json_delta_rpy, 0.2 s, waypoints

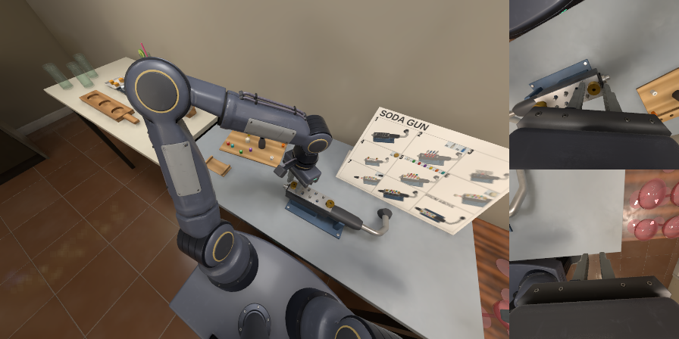R 267 -420 182, 0 0 -100, -1 -100 0, 20. L 354 84 124, 0 1 -100, 46 89 0, 33. Base. Head 33 54. Camera 33 38 620, 49 31 -81, 54 -84 0

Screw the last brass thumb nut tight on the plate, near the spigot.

{"right": {"position": {"x": -0.2, "y": -0.2, "z": 0.0}}, "left": {"position": {"x": 0.4, "y": 0.2, "z": -0.1}, "rotation": {"roll": 0.0, "pitch": 0.0, "yaw": 26.0}}, "base": {"forward": -0.2, "left": 0.0, "turn_left": 0.0}}
